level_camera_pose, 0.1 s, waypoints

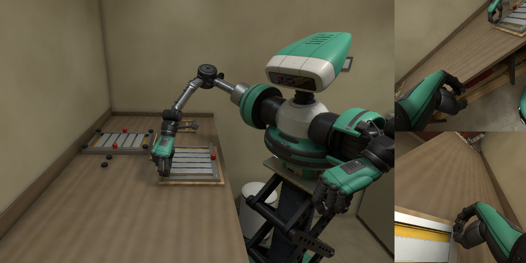R -105 520 854, 0 100 -1, -27 0 -96, 19, tips 14 29 124, 24 63 125, 6 64 125, -10 43 56, -22 41 51. L 318 378 474, 1 100 1, 100 -1 5, 16, tips 15 -31 125, 23 -61 126, 7 -62 126, -10 -40 66, -21 -39 59. Base. Camera 573, 1 38 93, 100 -3 0
R474630463500600499473500404019t500500500i500500500m500500500r500500500l500500500 L580595369501600501600499505016t500500500i500500500m500500500r500500500l500500500 B500500500

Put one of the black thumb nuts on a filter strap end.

R474630463501600500438500422005t502516496i498494498m500492497l501499501 L579594368501600500600499504016i500501499m500501499l500500499
